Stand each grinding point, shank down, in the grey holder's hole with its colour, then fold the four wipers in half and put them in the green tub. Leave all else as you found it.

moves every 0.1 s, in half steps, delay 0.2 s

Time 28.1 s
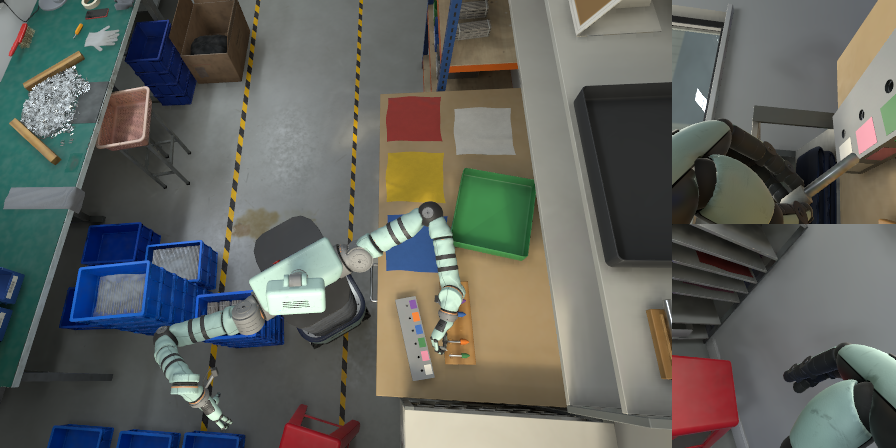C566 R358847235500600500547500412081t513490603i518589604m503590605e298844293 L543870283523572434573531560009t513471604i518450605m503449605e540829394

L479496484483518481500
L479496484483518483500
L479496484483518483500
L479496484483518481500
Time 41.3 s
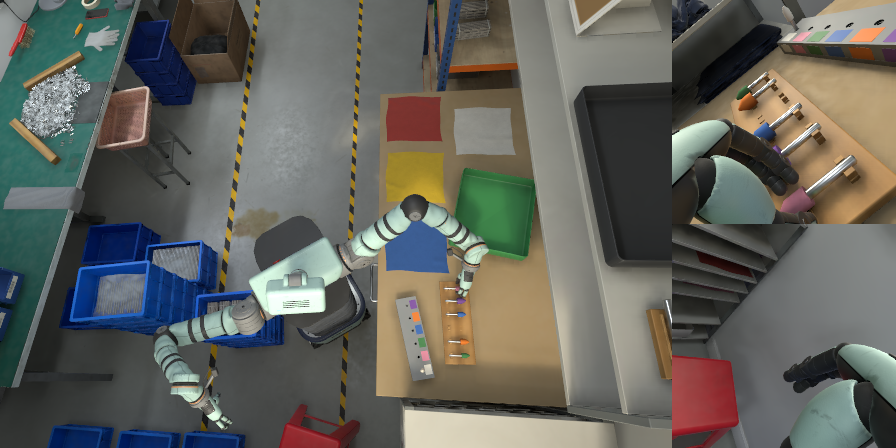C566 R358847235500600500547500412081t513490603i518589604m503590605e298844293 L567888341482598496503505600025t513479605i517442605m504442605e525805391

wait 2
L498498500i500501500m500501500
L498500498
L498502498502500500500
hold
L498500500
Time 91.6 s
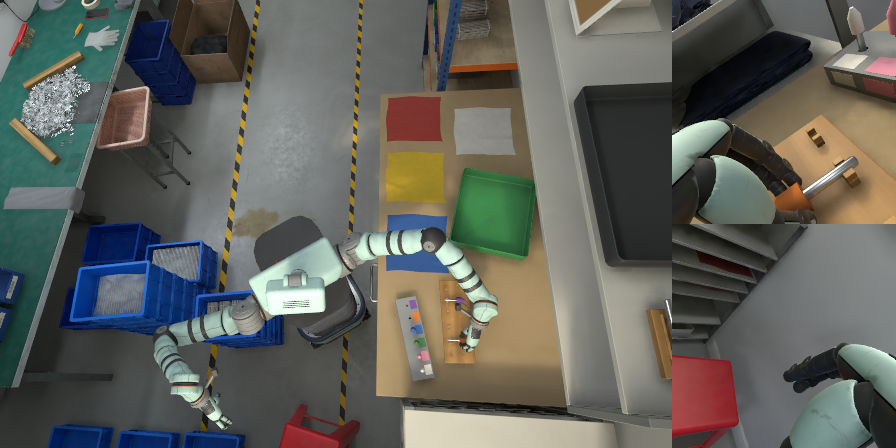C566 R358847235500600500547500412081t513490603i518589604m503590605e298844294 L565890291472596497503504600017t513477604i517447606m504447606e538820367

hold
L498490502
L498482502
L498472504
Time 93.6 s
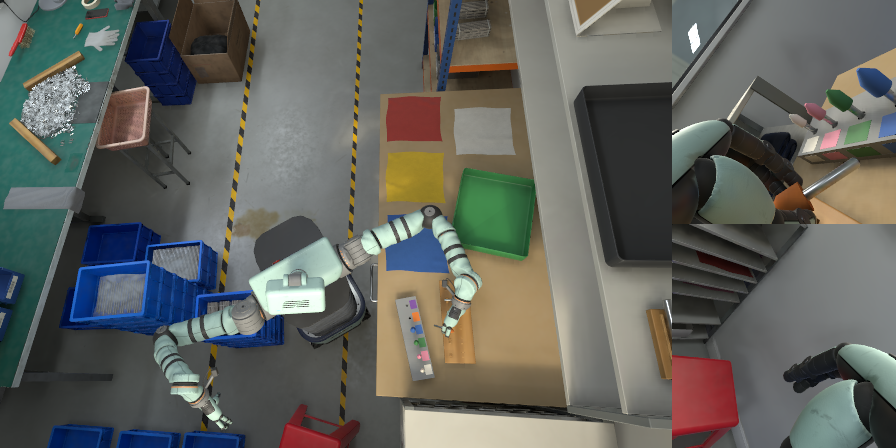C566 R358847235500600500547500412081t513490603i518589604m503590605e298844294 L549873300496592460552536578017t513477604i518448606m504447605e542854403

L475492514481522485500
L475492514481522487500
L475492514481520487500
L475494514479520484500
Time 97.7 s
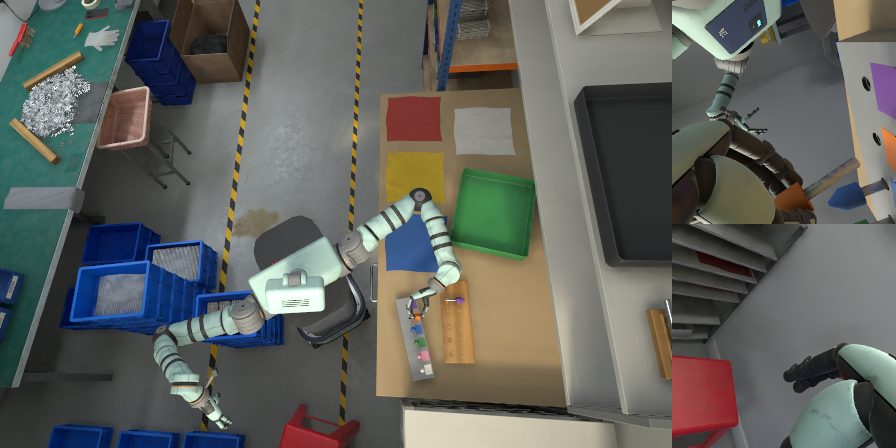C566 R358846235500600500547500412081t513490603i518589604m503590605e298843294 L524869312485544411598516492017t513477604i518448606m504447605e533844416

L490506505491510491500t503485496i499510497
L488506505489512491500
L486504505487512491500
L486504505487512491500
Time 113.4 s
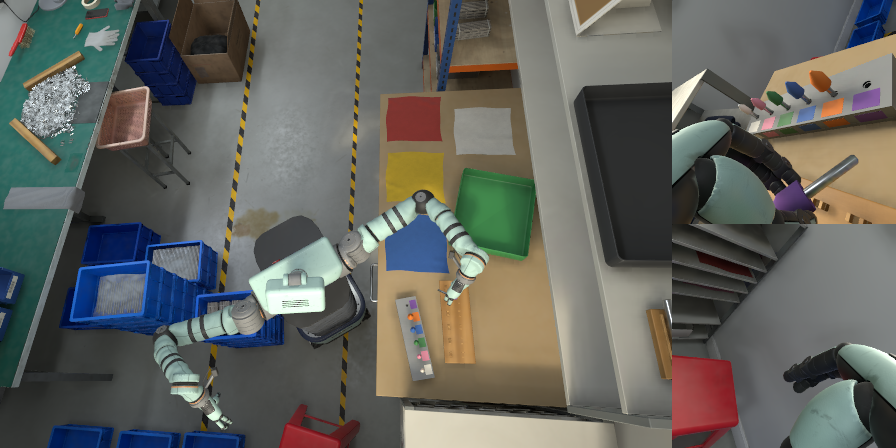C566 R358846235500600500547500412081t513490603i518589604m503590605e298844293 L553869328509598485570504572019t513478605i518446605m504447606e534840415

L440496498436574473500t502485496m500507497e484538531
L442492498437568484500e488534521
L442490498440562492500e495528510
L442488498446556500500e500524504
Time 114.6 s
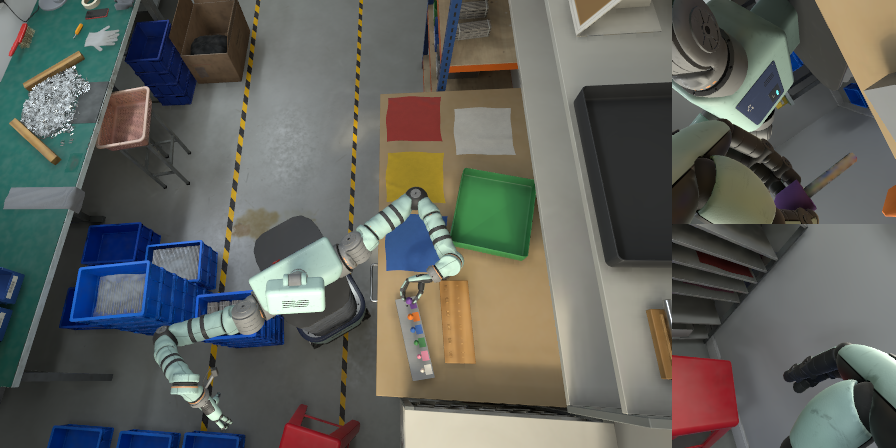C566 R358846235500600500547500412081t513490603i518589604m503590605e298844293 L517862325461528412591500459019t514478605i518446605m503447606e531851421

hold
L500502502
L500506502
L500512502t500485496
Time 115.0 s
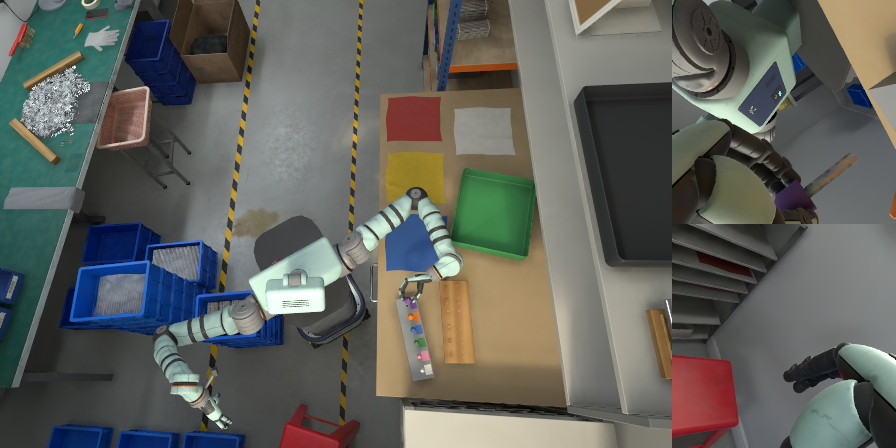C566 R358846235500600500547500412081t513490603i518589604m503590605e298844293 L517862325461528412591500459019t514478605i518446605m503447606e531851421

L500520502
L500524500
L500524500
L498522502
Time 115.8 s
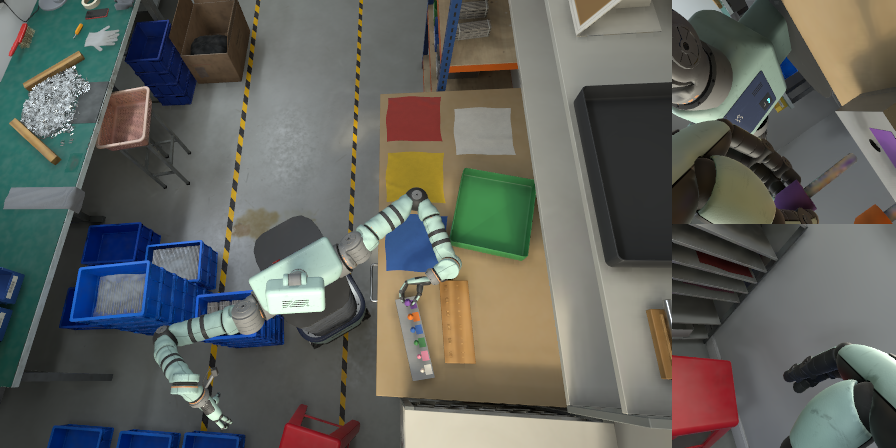C566 R358846235500600500547500412081t513490603i518589604m503590605e298844293 L517872325461528412591500459019t514478605i518446605m503447606e531852421

Lt499485496
hold
hold
L498500502498500498500
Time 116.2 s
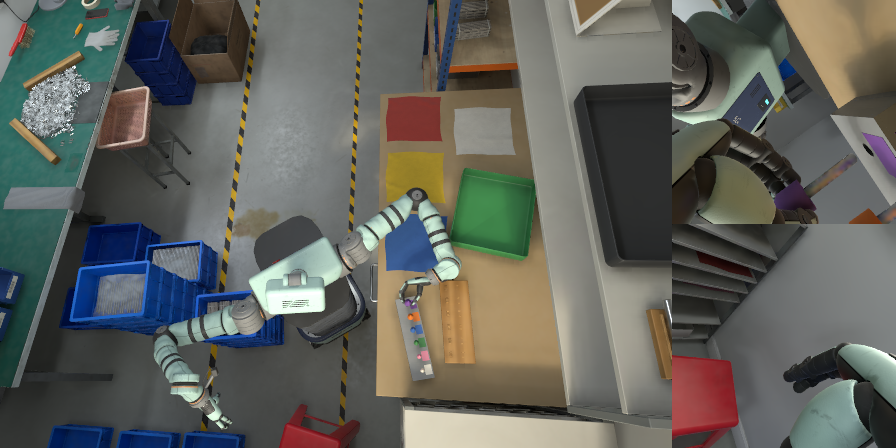C566 R358846235500600500547500412081t513490603i518589604m503590605e298844293 L517872325461528412591500459019t513478605i518446605m503447606e531852421

L498502502498500494500
L498504502499500492500
L496504502499500492500
L496504502498500494500
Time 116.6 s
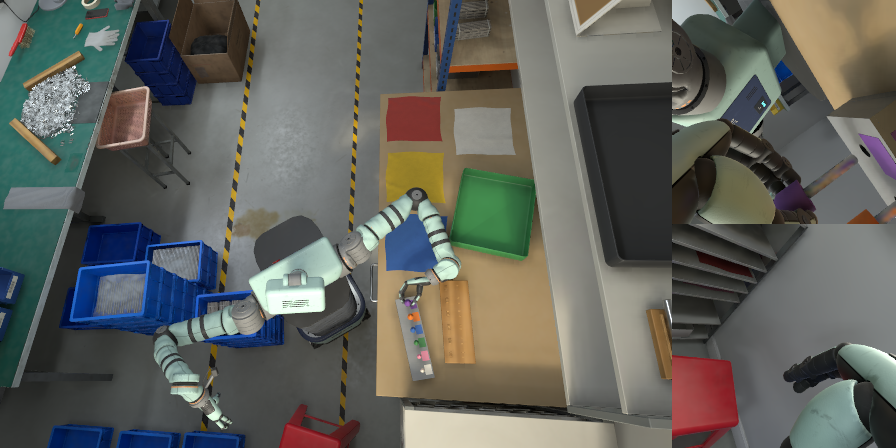C566 R358846235500600500547500412081t513490603i518589604m503590605e298844293 L517873325462529412591496459019t513478605i518446605m503447606e531852421

L498504502
L500502502
L500502502
L500504502
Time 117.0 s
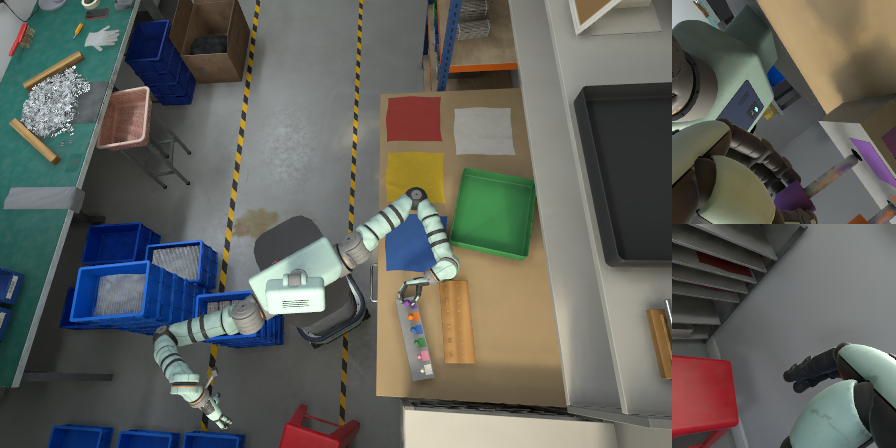C566 R358846235500600500547500412081t513490603i518589604m503590605e298844293 L517875325463529412591494459019t513478605i518446605m503447606e530852421

L498502502
L498502502e502492496
L500502502
L500502502
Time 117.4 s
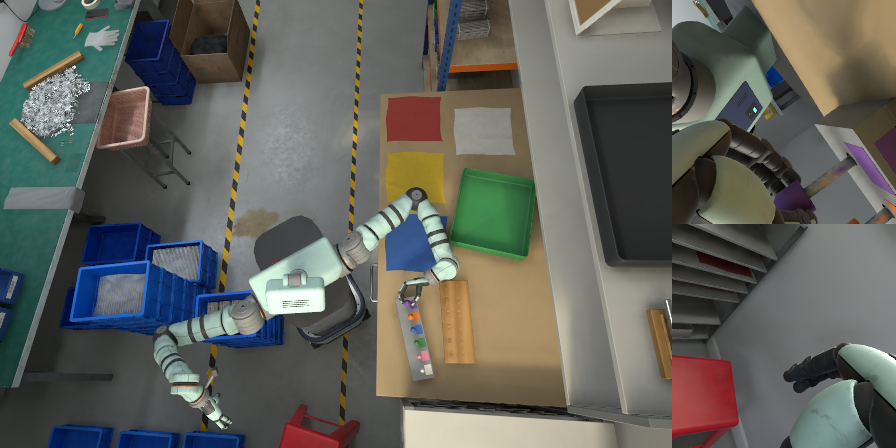C566 R358846235500600500547500412081t513490603i518589604m503590605e298844293 L517876325463529412591494459019t513478605i518446605m503447606e530852421

L498504502
L498506502
L498504502
L500504502
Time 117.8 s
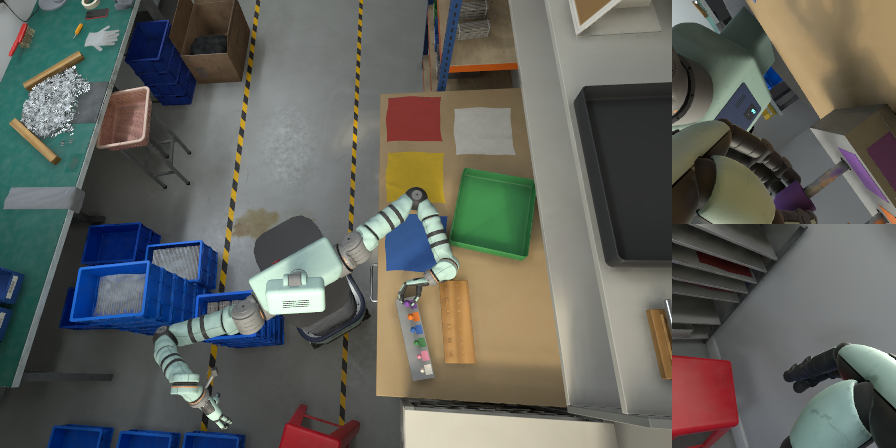C566 R358846235500600500547500412081t513490603i518589604m503590605e298844293 L517877325463529412591494459019t513478605i518446605m503447606e531852421

L500506502
L498506502
L498504502
L500504502
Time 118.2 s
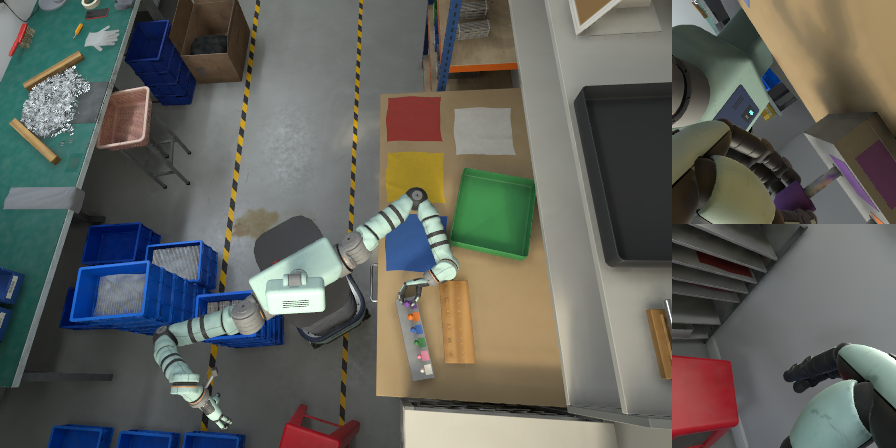C566 R358846235500600500547500412081t513490603i518589604m503590605e298844293 L517879325463529412591494459019t513478605i518446605m503447606e531852421

L500504502
L498502502
hold
hold
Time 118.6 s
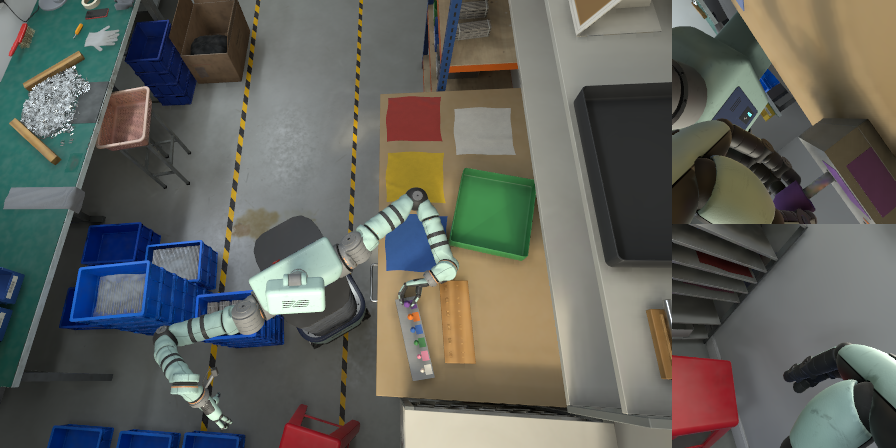C566 R358846235500600500547500412081t513490603i518589604m503590605e298844293 L517880325463529412591494459019t512478605i518446605m503447606e531852421

hold
Lt501493498i500504499m500503499
Lt501500500i500501500m500501500
Lt500501500i500499500m500499500
Lt500501500i500498500m500498500
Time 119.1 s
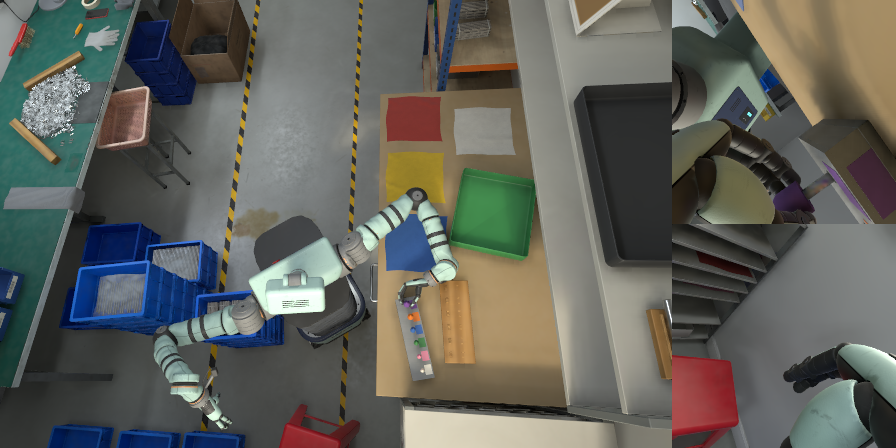C566 R358846235500600500547500412081t513490603i518589604m503590605e298844293 L517880325463529412591494459020t512479605i518446605m503446606e531852421

L500498500t500501500i500497500m500497500
Lt500502500i500497500m500497500
Lt500507500i500492500m500491499
Lt501505500i500494500
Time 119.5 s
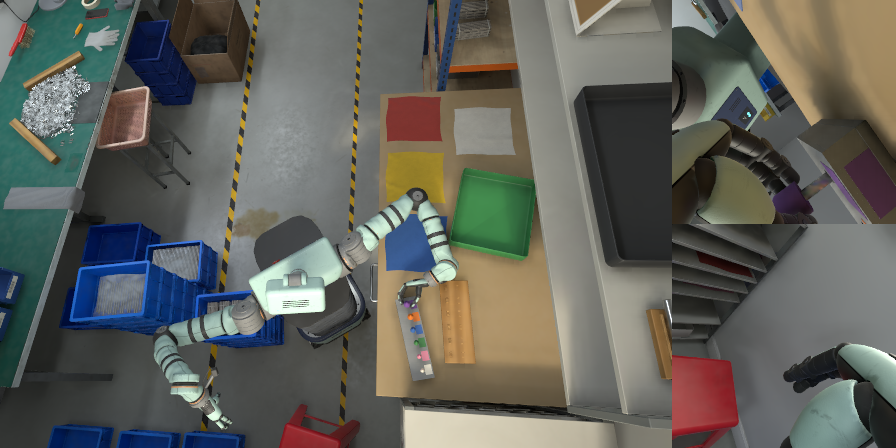C566 R358846235500600500547500412081t513490603i518589604m503590605e298844293 L517881325463529412591494459025t512480605i518443605m503444606e531852421

hold
Lm500498500
hold
hold
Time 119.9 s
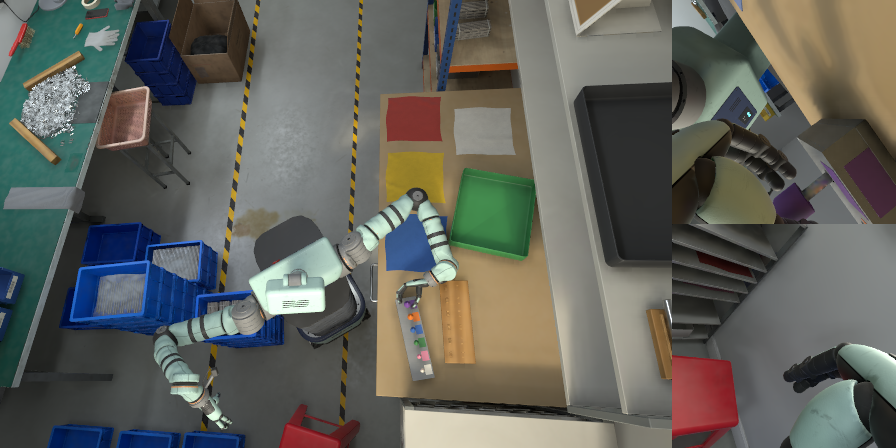C566 R358846235500600500547500412081t513490603i518589604m503590605e298844293 L517881325463529412591494459036t513485605i518437605m503436605e531852421

hold
hold
hold
hold
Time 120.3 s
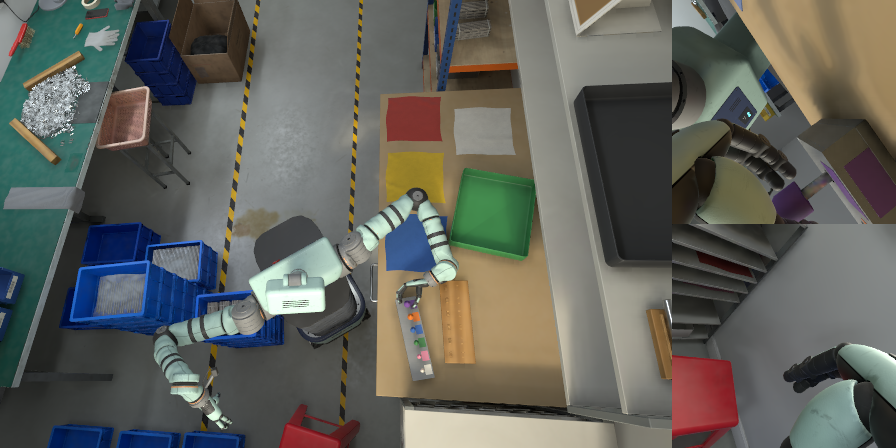C566 R358846235500600500547500412081t513490603i518589604m503590605e298844293 L517881325463529412591494459037t513485605i518437605m503436605e531852421

hold
hold
hold
L500496506
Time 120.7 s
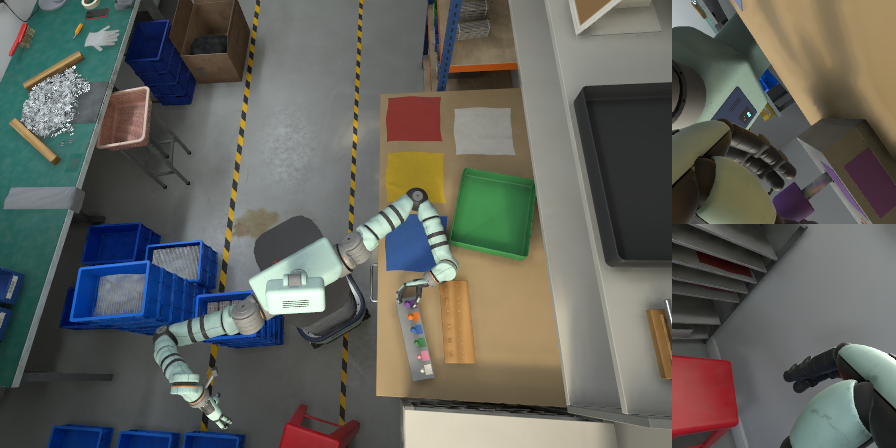C566 R358846235500600500547500412081t513490603i518589604m503590605e298844293 L517881325463529412591494459037t513485605i518437605m503436605e531852421

L503494512
L507488519
L508480525i500499500
L508470525
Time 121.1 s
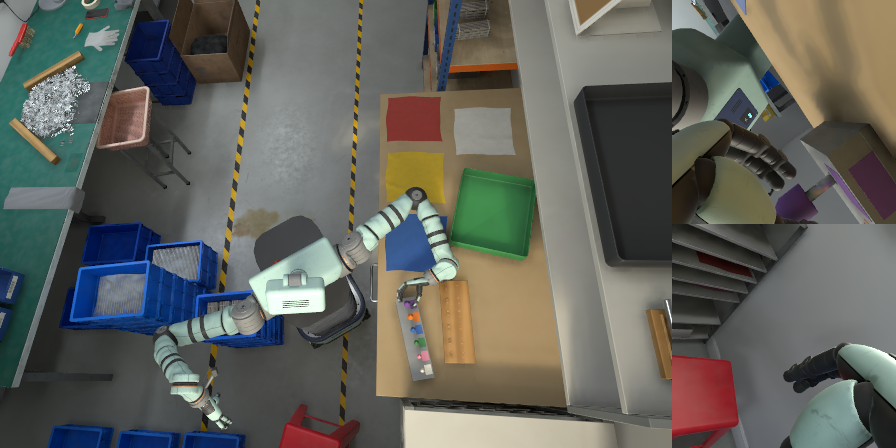C566 R358846235500600500547500412081t513490603i518589604m503590605e298844293 L518880327463529412591493459037t513485605i518437605m503436605e530853422

L506462523t500501500i500498500m500499500
L507458521i500499500
L505456518i500499500
L505454514t500501500e496492506
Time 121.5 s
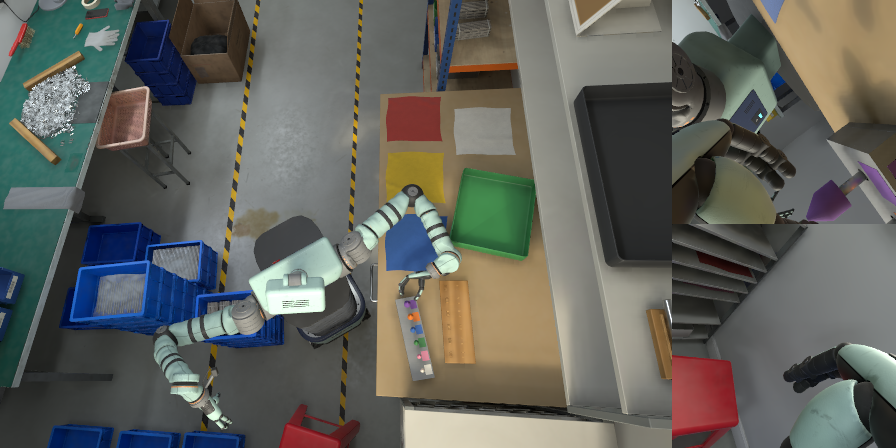C566 R358846235500600500547500412081t513490603i518589604m503590605e298844293 L520872332463529412591493459038t513486605i518435605m503435605e527853426

L503454512i500499500m500499500
L503454512
L503454512t500501500i500499500
L503454510
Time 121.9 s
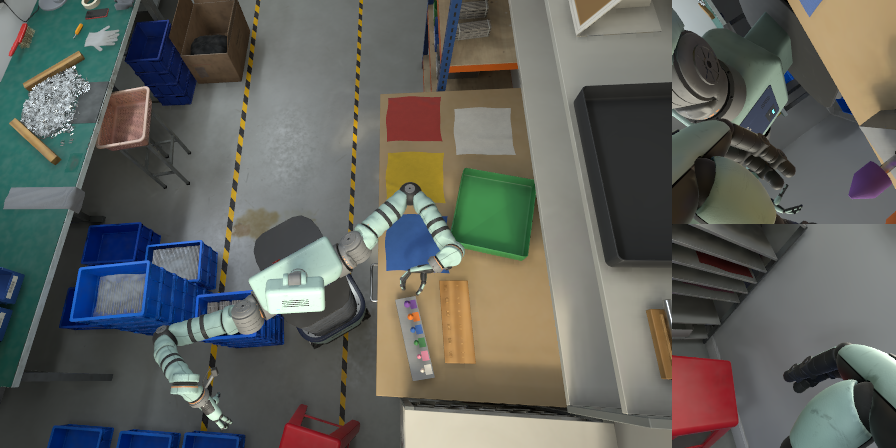C566 R358846235500600500547500412081t513490603i518589604m503590605e298843294 L521863335463529412591493459040t512487605i518435605m503434605e525852427

L503454510t500501500i500499500m500499500
L503458510
L501464510
L499474508
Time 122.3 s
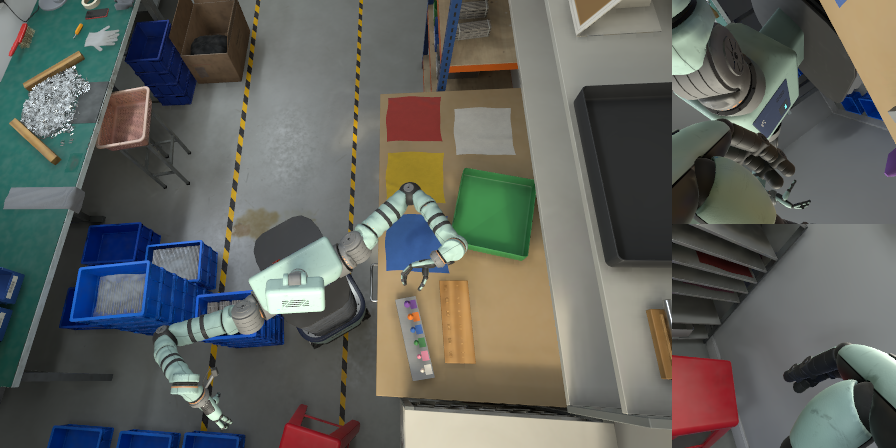C566 R358846235500600500547500412081t513490603i518589604m503590605e298843293 L522853337463529412591493459041t512487605i518434605m503433605e526852427

L500484506
L500490502
hold
hold
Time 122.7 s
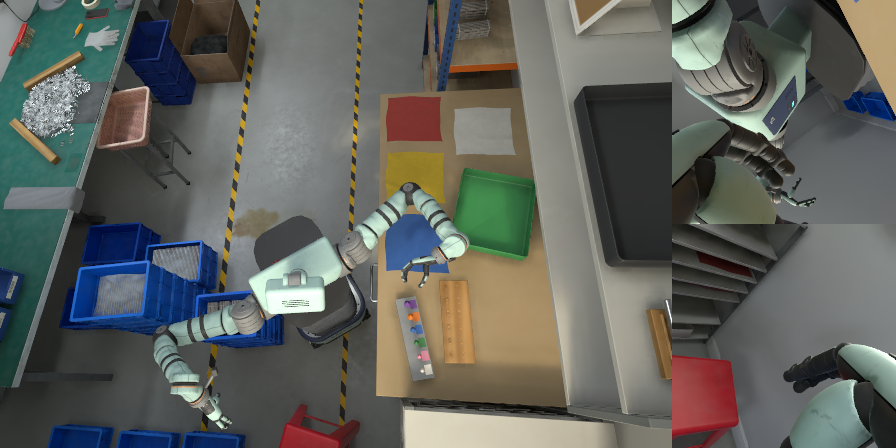C566 R358846235500600500547500412081t513490603i518589604m503590605e298844293 L522849338463529412591494459042t512487605i518434605m503433605e526852427

hold
B497502500
B488505500
B475510500
B463515500
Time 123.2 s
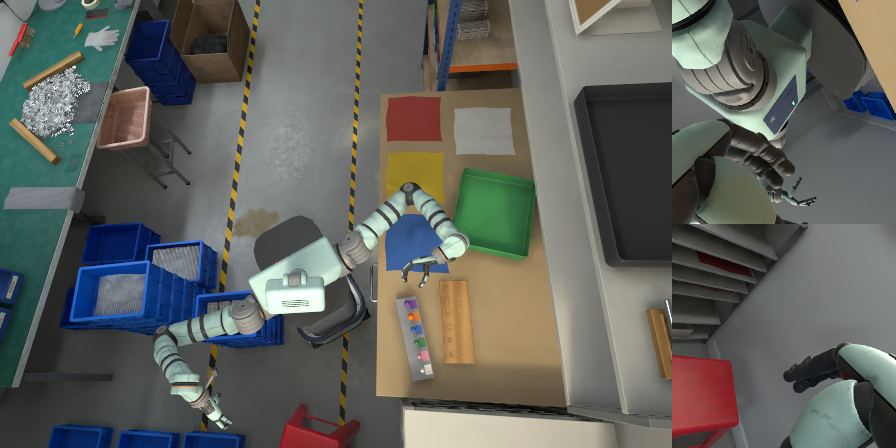C566 R358847236500600501547500412081t513490603i518589604m503590605e298844296 L522850339463529412591494459042t512487605i518434605m503433605e526852429

B454519500
B448521500
B445522500
B447521501
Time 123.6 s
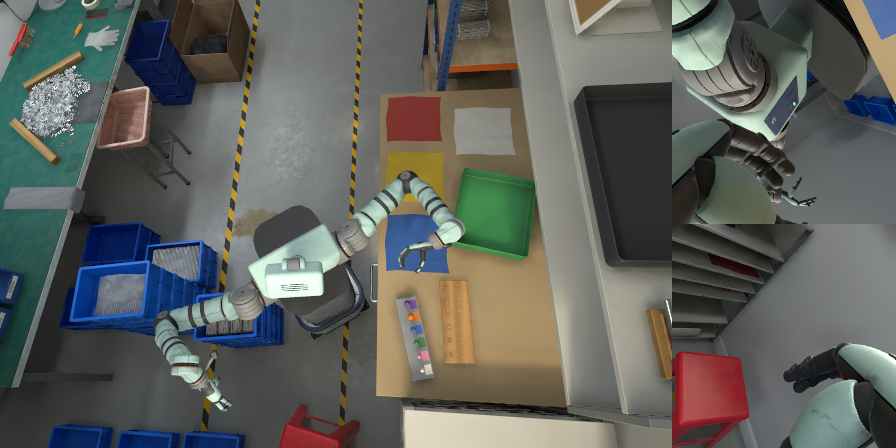C566 R355846256500600500547500412081t513490603i518589604m503590605e296844317 L520849358463529412591493459042t512487605i518434605m503433605e523852450

B452519501
B460517500
B470513500
B482507500
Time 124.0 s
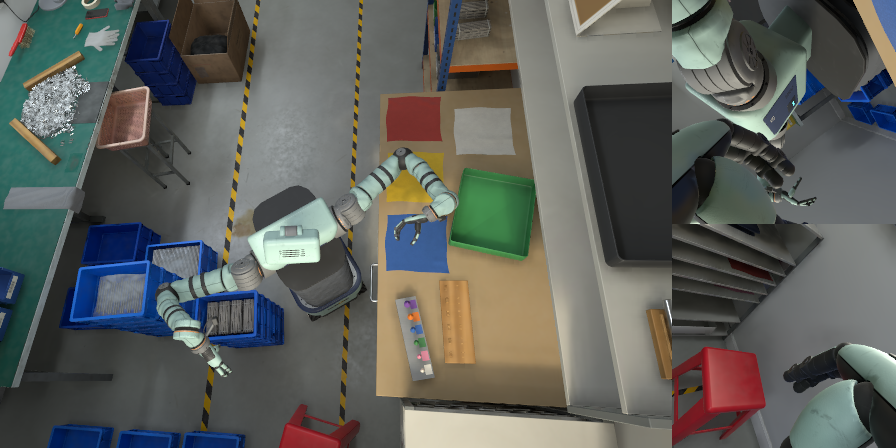C566 R353846280500600500548500412081t513490603i518589604m503590605e294843339 L517849383463529412591494459042t512487605i518434605m503433605e521852473

B494502501
B501500507
B501499516
B500500526
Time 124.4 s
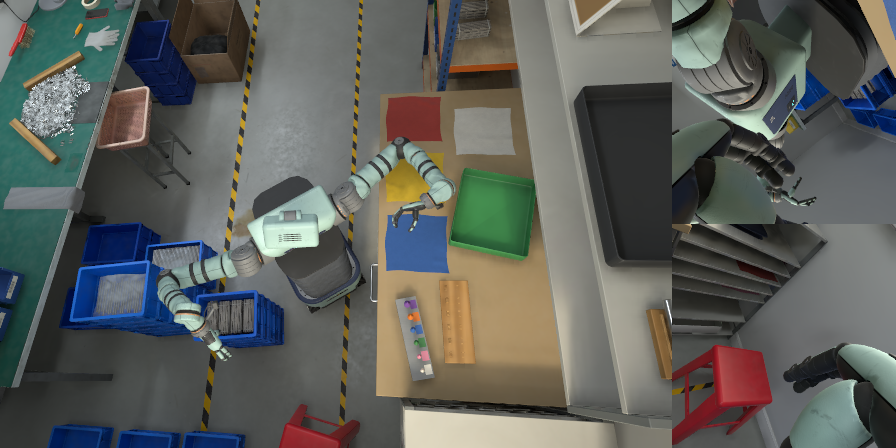C566 R353846287500600500548500412081t513490603i518589604m503590605e294843343 L517849390463529412591493460042t512487605i518434605m503433605e520852479

B500500535
B500500543
B500500551
B500500558
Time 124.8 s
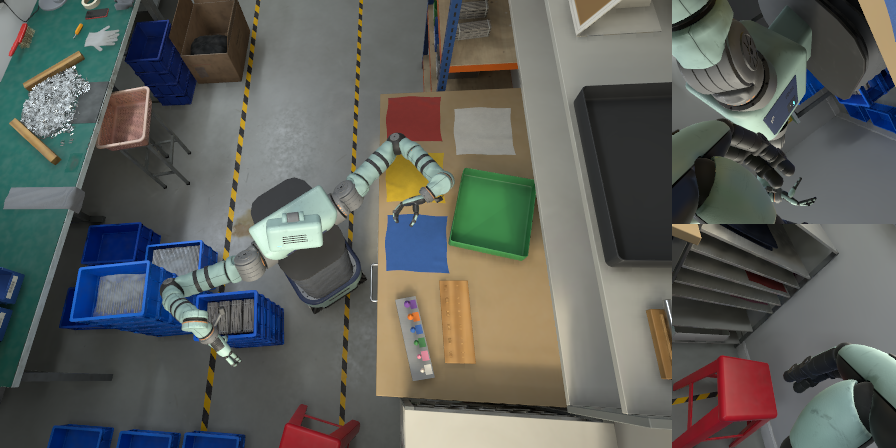C566 R365846283500600500555500417081t513490603i518589604m503590605e302844333 L519849400471529409595493468042t512487605i518434605m503433605e513852491

B500500565
B500500570
L498498504 B500500573
B500500576
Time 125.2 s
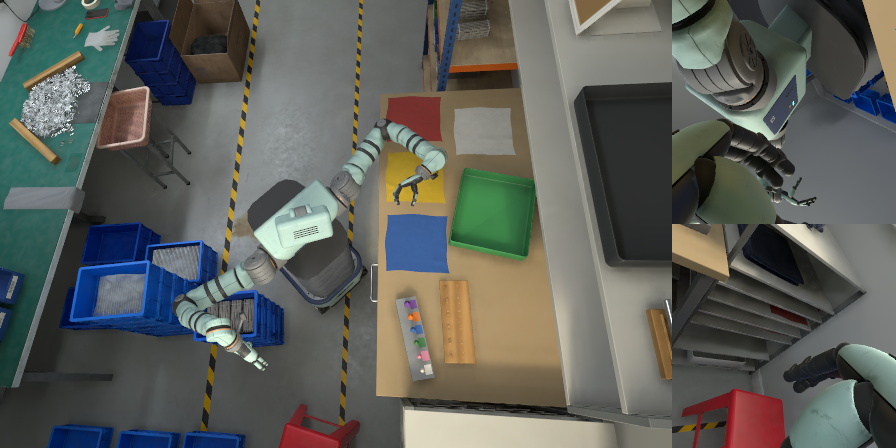C566 R391846278500600500570500429081t513490603i518589604m503590605e321844315 L521849422489529405599494486042t512487605i518434605m503433605e497852512

B500500579
B500500579
B500500578
B500500576
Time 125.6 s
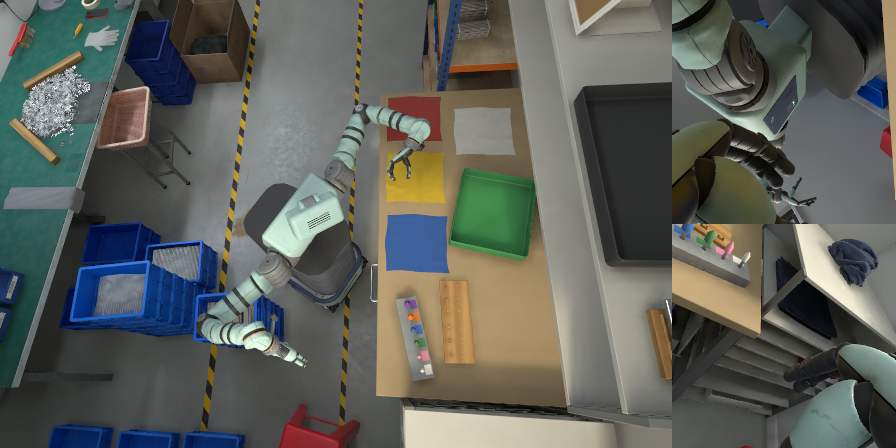C566 R425846280500600500585500447081t513490603i518589604m503590605e348843299 L516850451512529405599494510042t512487605i518434605m503433605e472852532

B500500574
B500500570
B500500564
B500500558
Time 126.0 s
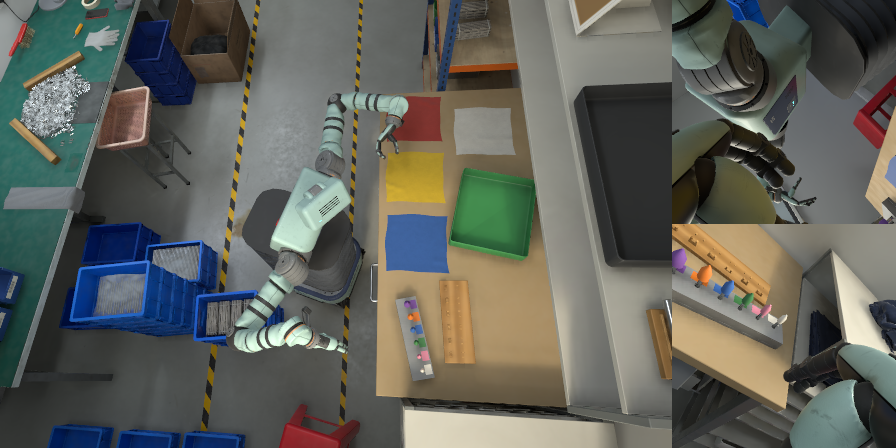C566 R457846290500600500595500469081t513490603i518589604m503590605e377843290 L506850477533529410594494533042t512487605i518434605m503433605e444852545

B500500551
B500500543
B500500534
B500500525
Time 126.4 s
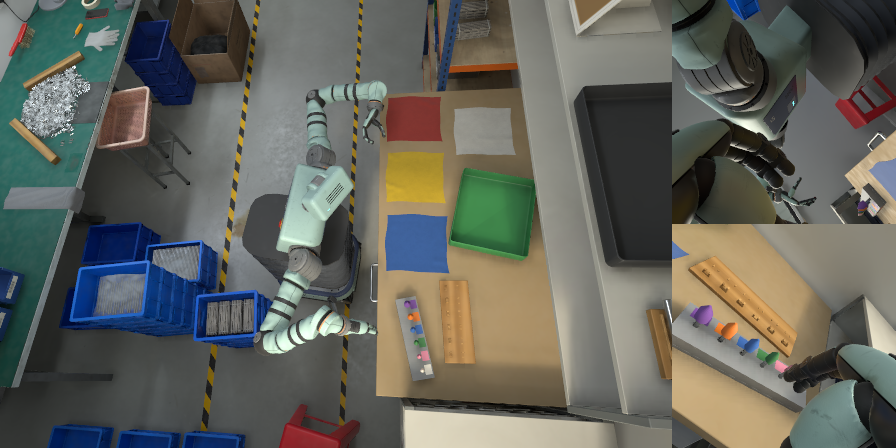C566 R479846301500600500599500485081t513490603i518589604m503590605e399843288 L494850494548529417587494549042t512487605i518434605m503433605e424852551

B500500516
B500500507
hold
hold
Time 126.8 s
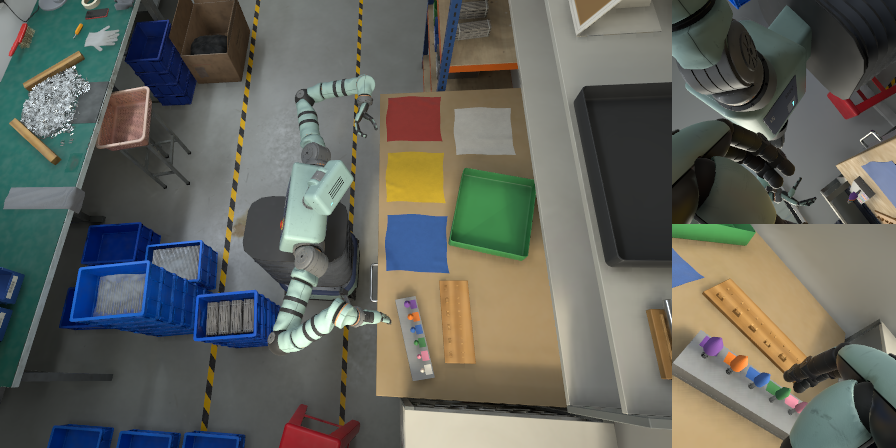C566 R487846307500600500600500492081t513490603i518589604m503590605e406843288 L489850501554529421584494555042t512487605i518434605m503433605e416852552

hold
L502496498498500500500
L508494495496498498500
L515492489494496496500e514512503
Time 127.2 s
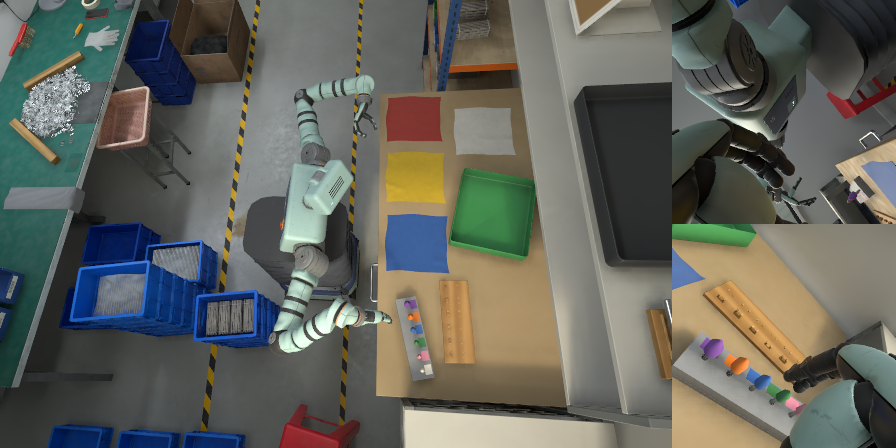C566 R487846307500600500600500492081t513490603i518589604m503590605e406844288 L489849500554529421584494555042t512487605i518434605m503433605e417852552

L519488483490496495500e522520504
L528482478486494495500e526518504
L534478472484492495500e532522504
L540470469482492497500e538522505
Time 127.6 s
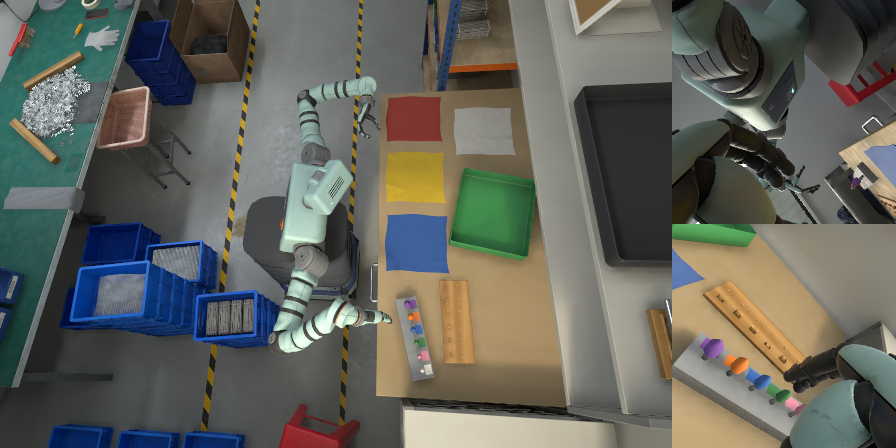C566 R486846307500600500600500492081t513490603i518589604m503590605e406844288 L495847497557521421582495558042t512487605i518434605m503433605e421855552

L543462465478492496500e546518505
L547456459474490498500e552522500
L551448454472490502500e556522500
L550438451470490504500e564514497
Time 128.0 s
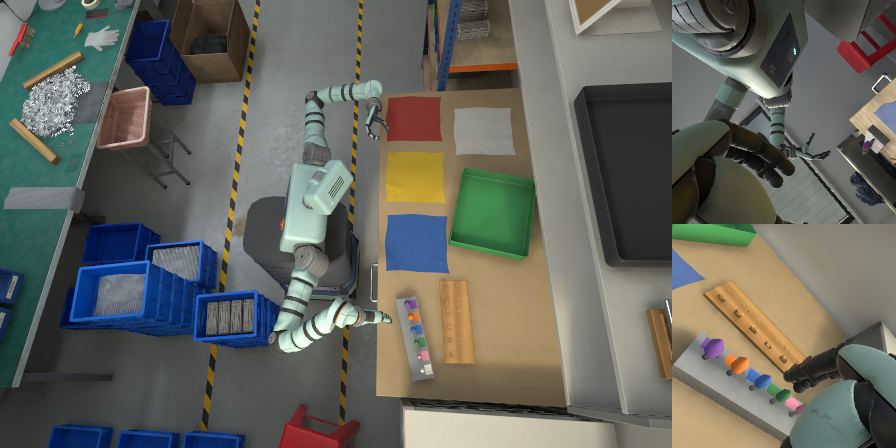C566 R487846307500600500600500492081t513490603i518589604m503590605e406844288 L505839489562508422578504563042t512487605i518434605m503433605e431860553

L548430449467488508500e565512495
L548422449465488514500e565506493
L551416454458488521500e569502489
L559412464448488532500e571504485
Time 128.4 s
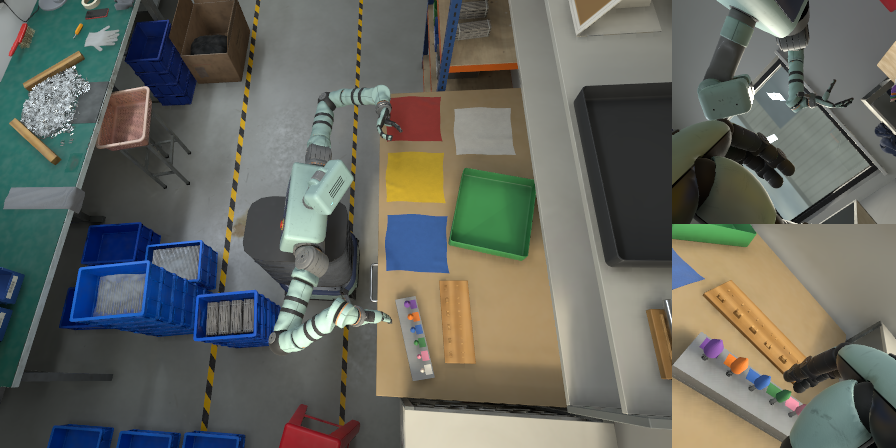C566 R487846307500600500600500492081t513490603i518589604m503590605e405843288 L517824478568494427572525565042t512487605i518434605m503433605e445861552

L572418477438490548500e571508483
L582432480437492562500e572506479
L586450474441494572500e576500473
L585468466448496579500e574492471
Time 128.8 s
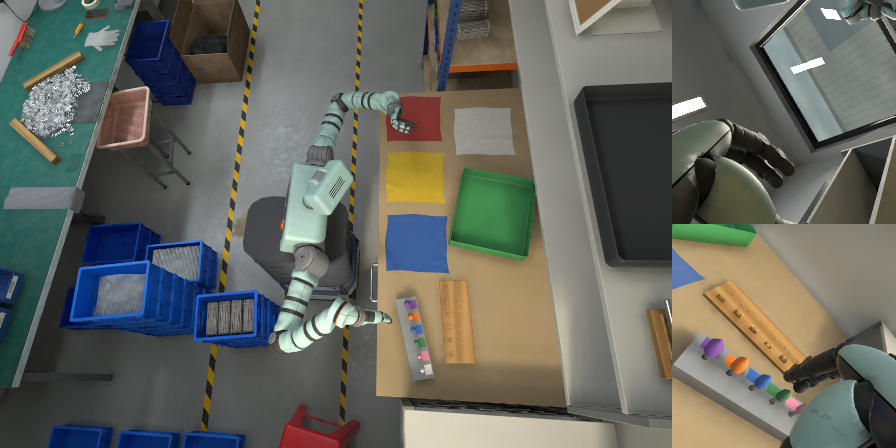C566 R487846307500600500600500492081t513490603i518589604m503590605e406844288 L534807471576491436550572549042t512487605i518434605m503433605e461861548

L579492453458498583500e570482469
L570510439468498586500e569470465
L555526430480498587500e565464464
L537542426490498587500
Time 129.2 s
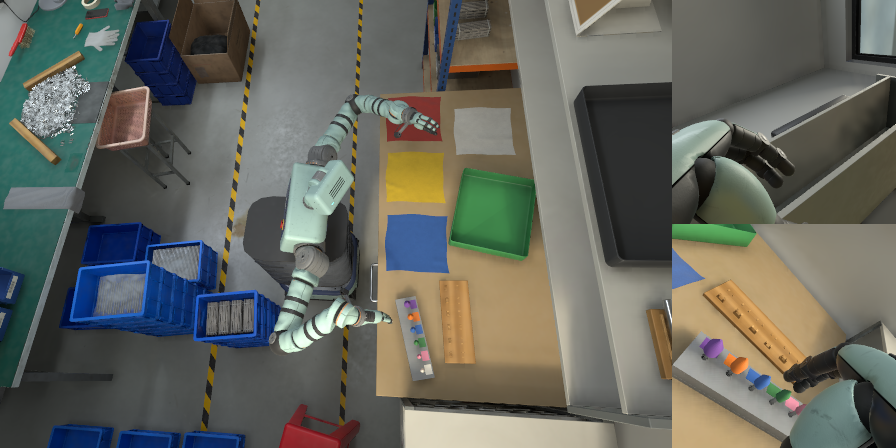C566 R487846307500600500600500492081t513490603i518589604m503590605e405843288 L552806461574519436493598521042t512487605i518434605m503433605e476856541

L519554427500496584500
L499558434510492579500
L482558447519490572500e533434464
L469556462526488564500e522430467
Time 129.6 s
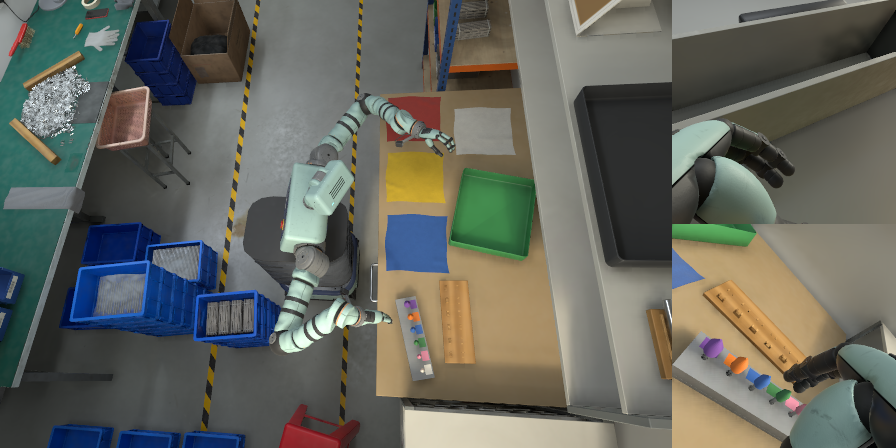C566 R487846307500600500600500492081t513490603i518589604m503590605e405844288 L557819445551559438436574518042t512487605i518434605m503433605e488846533

L459550479530484558500e516432469
Re502496500 L456542493533484548500e512438469
L456532505535484541500e506446474
L455524515536484535500e502448476
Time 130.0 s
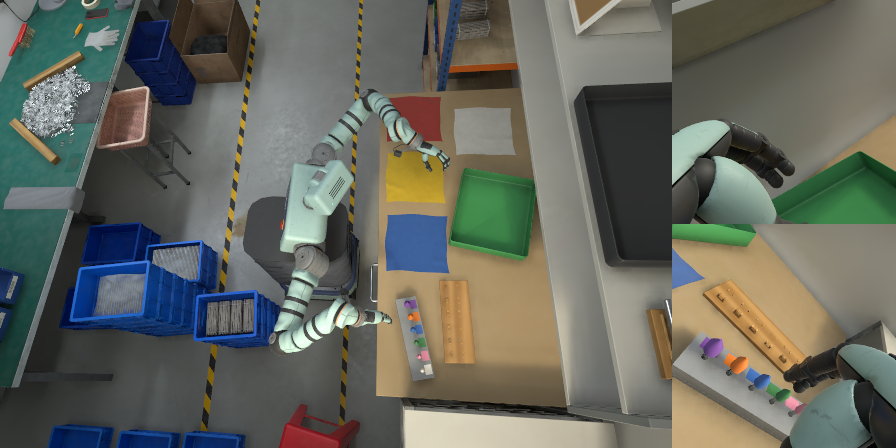C566 R487846307500600500600500492081t513490603i518589604m503590605e405843288 L548832440525588458409535521042t512487605i518434605m503433605e490831527

L456514521534484528500e498450478
L462508525531486522500e495456480
L468502526527488516500
L472498522523490512500
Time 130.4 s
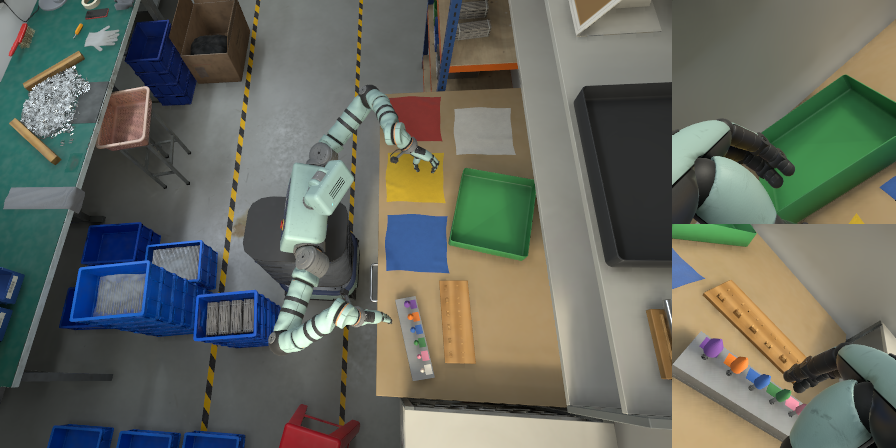C566 R487846306500600500600500492081t513490603i518589604m503590605e405843288 L539837445507598484402510515042t512487605i518434605m503433605e490820523

L477498518517492509500
L483494515514494507500
L489494511508496505500
L494496506504498502500
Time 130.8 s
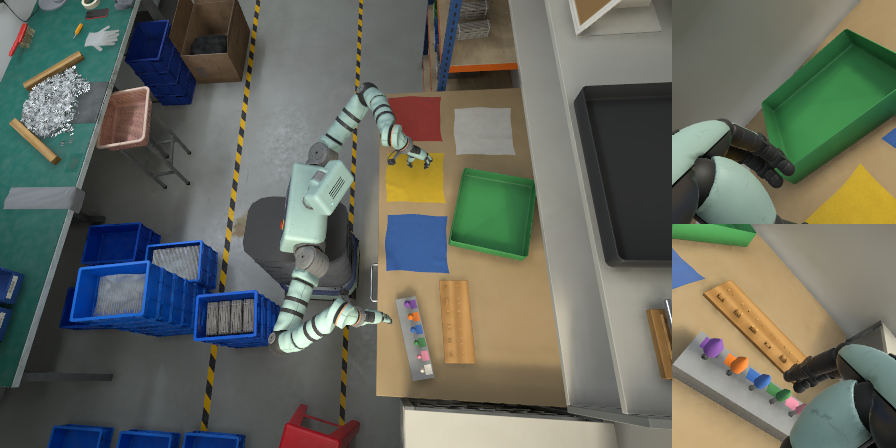C566 R487846307500600500600500492081t513490603i518589604m503590605e405843288 L534837449501600498400501509042t512487605i518434605m503433605e488815521

hold
L498498502
hold
hold
hold
